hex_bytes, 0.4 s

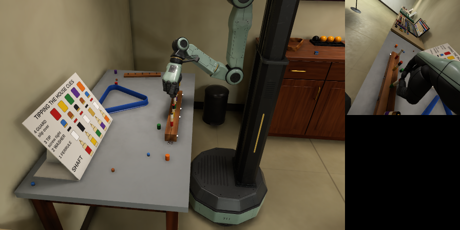R 13 643 1140, -1 100 -3, -38 -3 -93, 1, tips 22 41 128, 25 68 131, 8 55 76, -14 52 68. Base. Camera 767, 0 55 83, 100 -1 0

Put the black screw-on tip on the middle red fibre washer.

802800841800800800FFF7EE7C78127FC835818800800800800800800800800800
